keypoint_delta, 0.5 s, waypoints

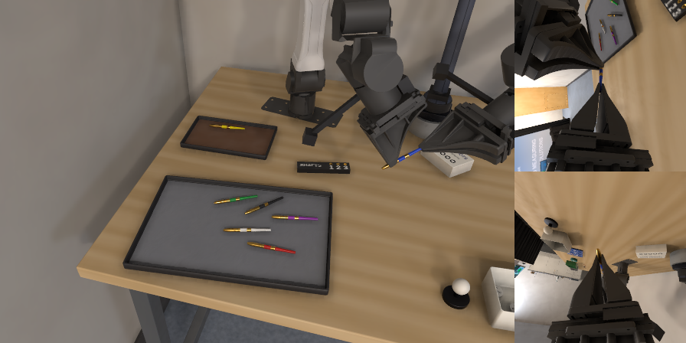R 224 470 589, 60 78 -19, -9 30 95, 5. L 286 448 602, -78 47 -40, 36 87 32, 3. Camera 1398, 0 64 77, 100 0 0

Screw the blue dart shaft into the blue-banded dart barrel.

R500500500500501506501498496 L508514498486466489484478520
